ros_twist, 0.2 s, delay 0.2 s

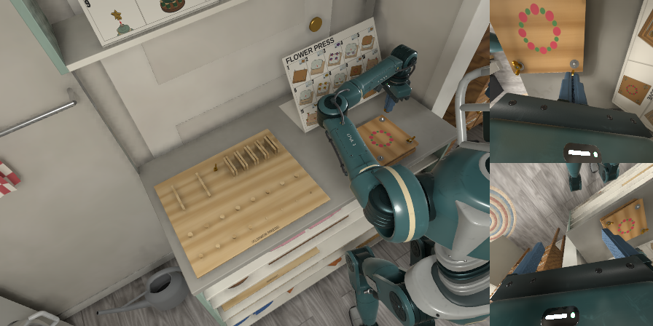R 286 -206 321, 0 0 -100, 0 100 0, 110. L 494 -4 116, -1 0 -100, 100 9 -1, 2. Base. Camera -301 538 980, 62 0 -79, -15 -98 -12

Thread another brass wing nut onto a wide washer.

right_twist: {linear: {x: 0.000, y: 0.000, z: 0.000}, angular: {x: 0.00, y: 0.00, z: 0.00}}
right_gripper: {position: 0.110}
left_twist: {linear: {x: 0.003, y: -0.003, z: -0.013}, angular: {x: 0.00, y: 0.00, z: 0.00}}
left_gripper: {position: 0.000}
cmd_vel: {linear: {x: 0.000, y: 0.000}, angular: {z: 0.00}}
